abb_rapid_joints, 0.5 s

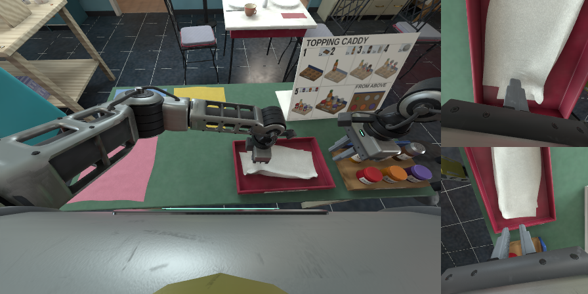R joints 42 90 -61 128 -98 73 -54, 293 -345 137, -1 7 -100, 100 4 0, 20. L joints 63 -8 -98 77 -116 80 -3, 328 -127 33, 0 -1 -100, -100 6 0, 0. Torso joints 477. Base. Head 0 62. Camera 104 0 531, 47 0 -88, 0 -100 0
T_ROB_R: MoveAbsJ [42.1,90.2,-61.4,127.8,-98.4,72.5,-54.2], vmax, fine, tool0;
T_ROB_R: g_MoveTo 19.9;
T_ROB_L: MoveAbsJ [62.9,-8.4,-98.1,77.4,-115.6,80.1,-3.5], vmax, fine, tool0;
T_ROB_L: g_MoveTo 0.0;
Set_torso [477.1];
Set_base [0.0,0.0,0.0];
Set_head [0.0,62.0];

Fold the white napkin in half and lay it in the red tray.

T_ROB_L: MoveAbsJ [62.5,2.5,-95.1,87.3,-116.9,74.1,-1.7], vmax, fine, tool0;
Set_base [-0.2,0.0,0.0];
